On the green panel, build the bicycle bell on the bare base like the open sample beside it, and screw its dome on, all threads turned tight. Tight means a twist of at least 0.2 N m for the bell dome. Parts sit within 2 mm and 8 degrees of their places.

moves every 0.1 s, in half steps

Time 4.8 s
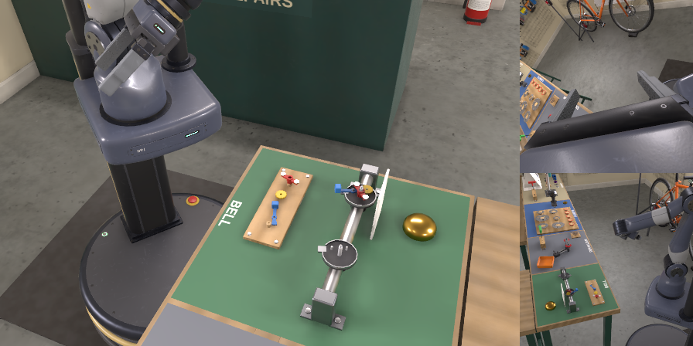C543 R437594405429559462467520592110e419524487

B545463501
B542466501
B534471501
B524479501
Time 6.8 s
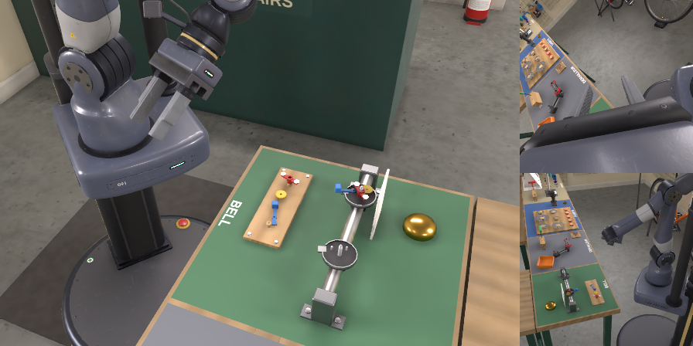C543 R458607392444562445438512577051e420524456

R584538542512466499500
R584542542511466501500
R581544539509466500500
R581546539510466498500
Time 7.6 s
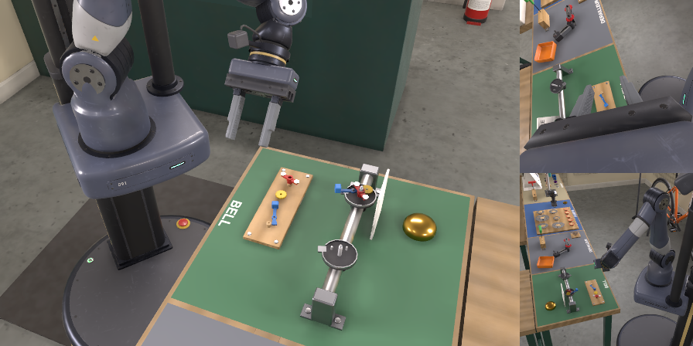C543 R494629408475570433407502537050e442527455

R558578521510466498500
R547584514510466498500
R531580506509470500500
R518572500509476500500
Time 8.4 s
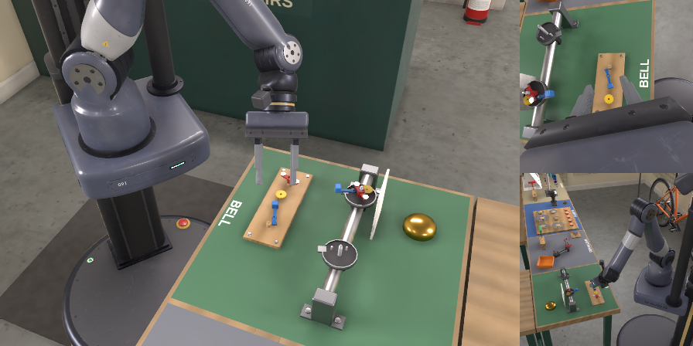C543 R504654409497577436400500505050e460534454

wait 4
R495502502
hold
hold
R496500503
hold
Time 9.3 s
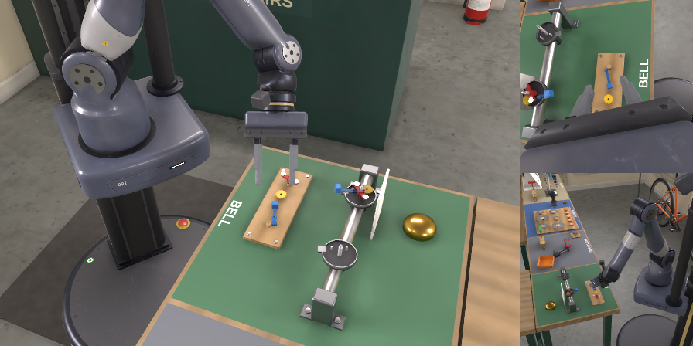C543 R504654409497577436400500506050e459534454

R496502503500500500480
R495510496
R495520487
R495530487
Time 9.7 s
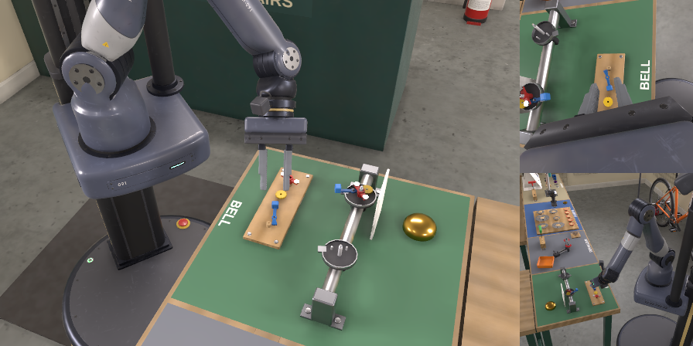C543 R504656407496577436400500506030e461535453

R497536492
R496534498
R496526500
R496522500
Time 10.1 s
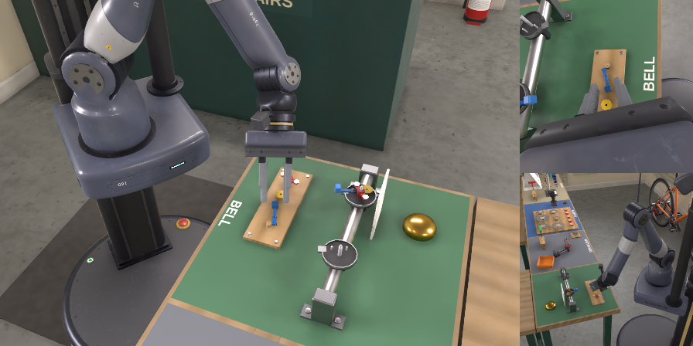C543 R504663406496577436400500505030e467539451

R497518501
R496512503
R496504503
hold
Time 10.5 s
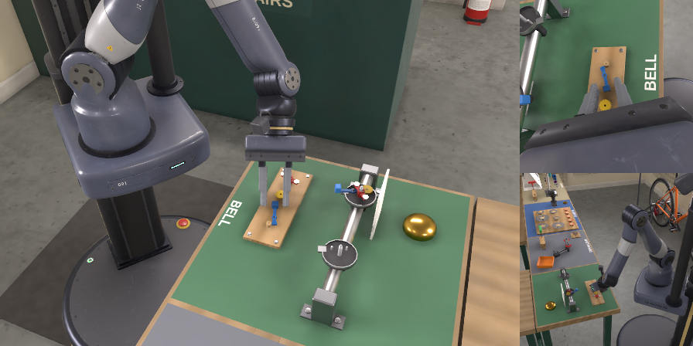C543 R504665406497577436400500505030e469541451

R497500501498500499470
hold
R496502503500500500500
hold
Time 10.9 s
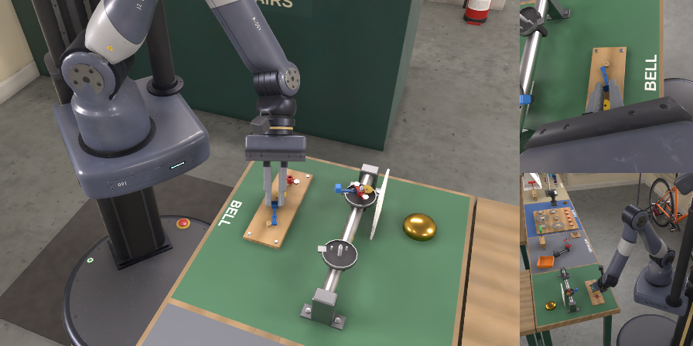C543 R504665406497576436400500505012e469541451

hold
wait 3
R497486501501498498500
R497470501502494496500
R496466498504482495500
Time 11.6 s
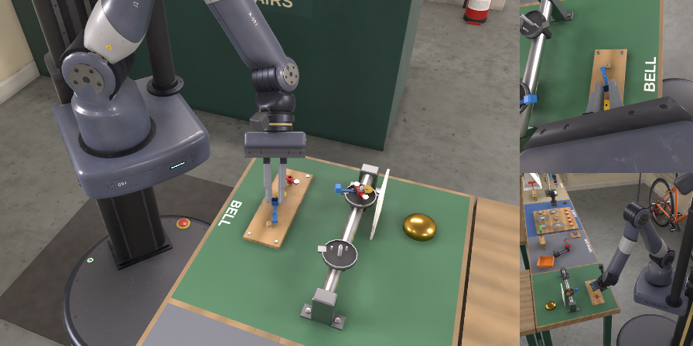C543 R504662406499577436400501503012e466538451

R498466495505468494500
R500464491506456492500
R500458487507450490500
R501456479505446489500
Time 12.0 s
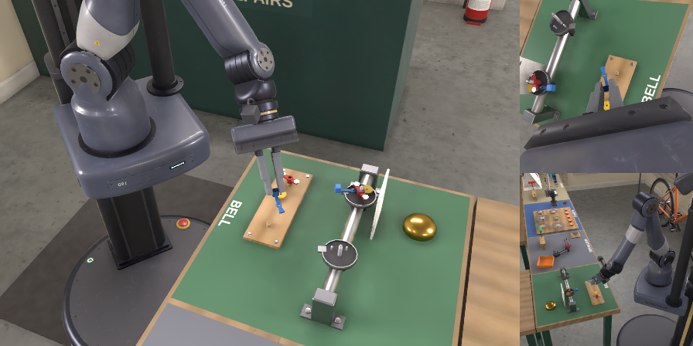C543 R504653404522579443404507473012e450530449

R503460470503446490500
R504466464501448494500
R506474461497450496500
R506482459496452500500
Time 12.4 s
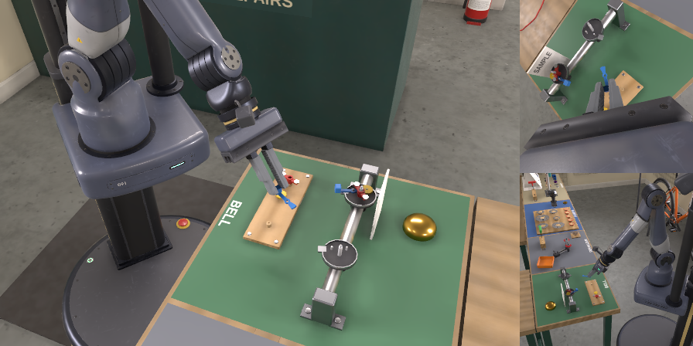C543 R506645396545578457422511438012e436526446

R506488456494454499500
R506494454492454498500
R510498452491450496500
R510500452490448497500
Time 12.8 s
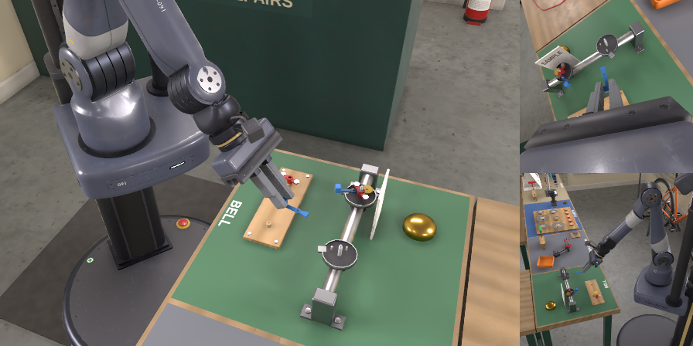C543 R508642385558576472449507414012e435527439

R508506455491448500500
R505510462493454501500
R503512470493460501500
R501508479495470502500
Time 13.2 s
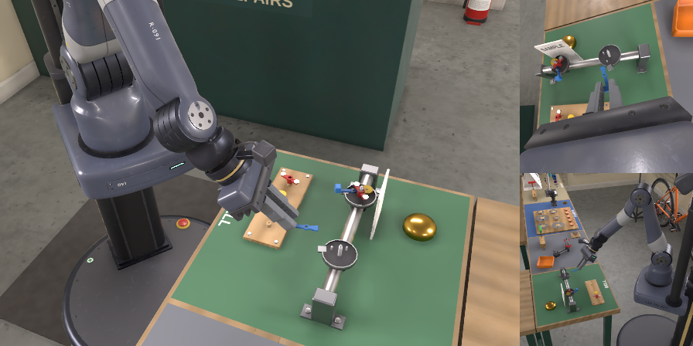C543 R510643376564576489482501402012e438531428

R501508485496478503500
R499504493497488501500
R498502499500496500500
R496500503
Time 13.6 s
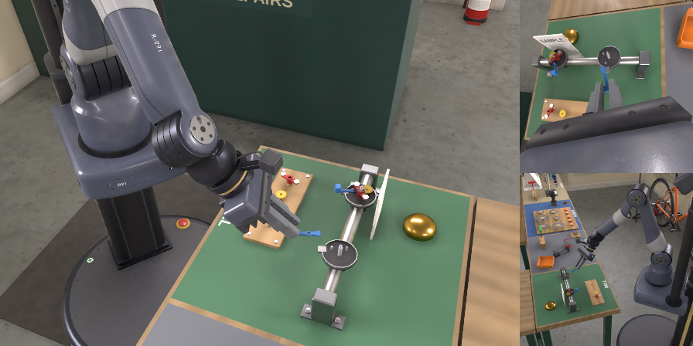C543 R511644373564577495493500400012e439533424

hold
R499502502
R517510497
R535518492
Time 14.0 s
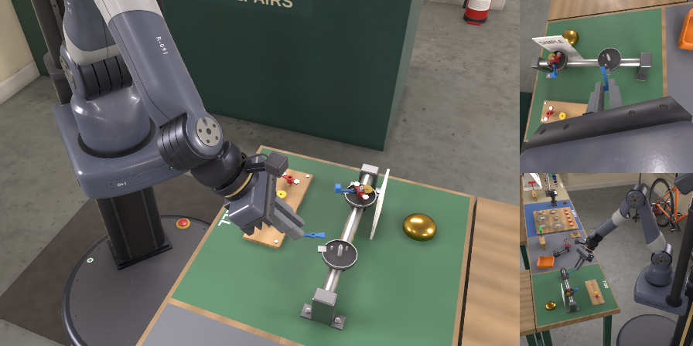C543 R513646372564577495493500400012e440534424

R537518493
R528512493
R515508496
R506510501
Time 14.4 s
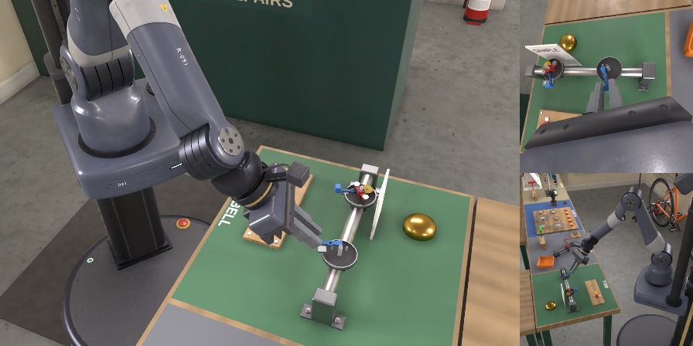C543 R519648371564577495493500400012e445536420

R501510503
R497508501
R496508500
R495508502
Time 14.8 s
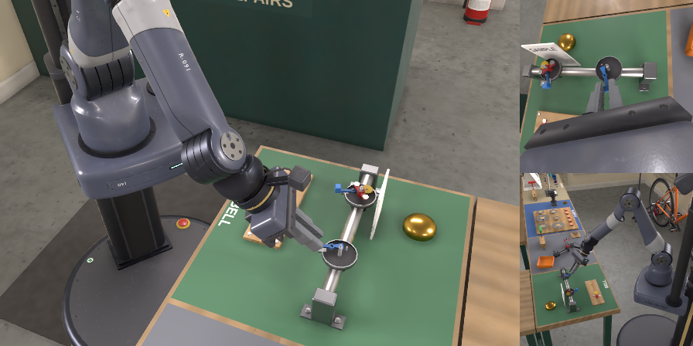C543 R520650371564577495493500400012e446537419

R496506503
hold
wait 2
R497504501
hold
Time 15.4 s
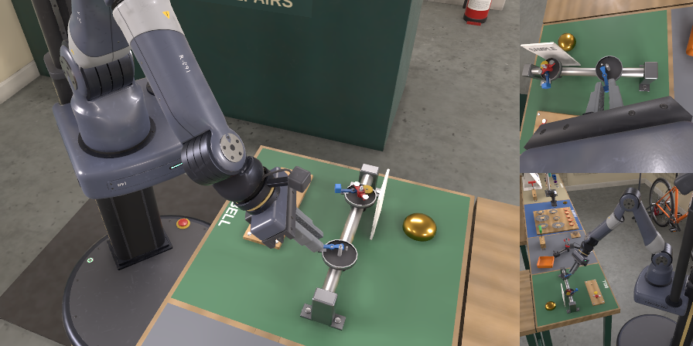C543 R520650371564577496493500400012e446538419

hold
R496500503
R496500505
hold
R495502502
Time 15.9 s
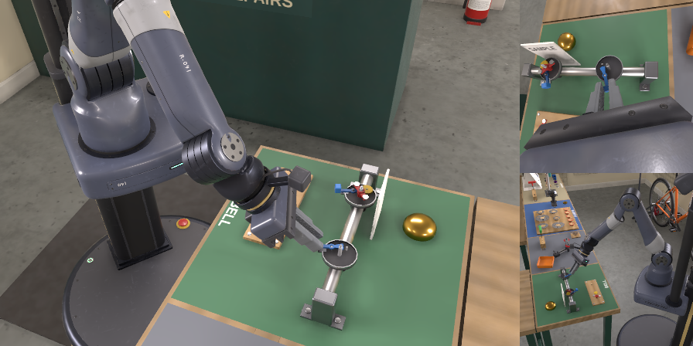C543 R520650371564577495493500400012e446538419

hold
R493502501
R494500499
hold
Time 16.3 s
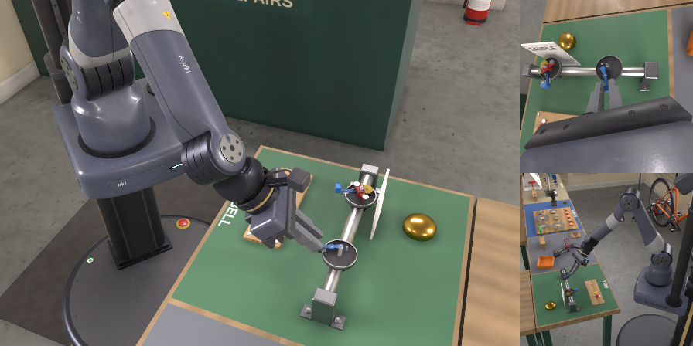C543 R520651371564577496493500400012e446538419

R496500498
hold
R497502501
R495502502
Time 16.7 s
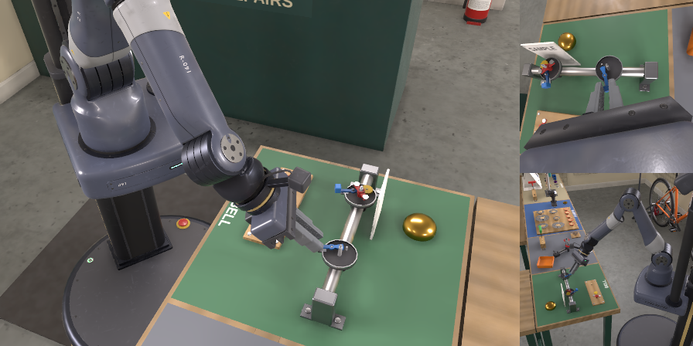C543 R520650371564577496493500400012e446538419

hold
hold
R496504503
R496506503
